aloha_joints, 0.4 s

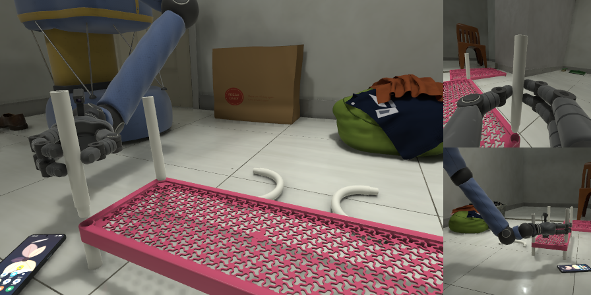R joints 57 -14 132 89 -68 -27 35, 704 -680 200, 75 -66 -1, -66 -75 0, 16, tips 0 -19 176, 15 20 177, -15 20 177. Torso joints 198. Camera 1091 -924 340, -45 83 -31, 88 47 -3
[1.000, -0.243, 2.297, 1.561, -1.182, -0.469, 0.616, 0.10, 0.000, -0.019, 0.176, 0.015, 0.020, 0.177, -0.015, 0.020, 0.177, 0.198]

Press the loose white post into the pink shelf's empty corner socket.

[0.976, -0.250, 2.278, 1.549, -1.172, -0.436, 0.619, 0.01, 0.000, 0.005, 0.165, 0.015, 0.001, 0.170, -0.015, 0.001, 0.170, 0.199]
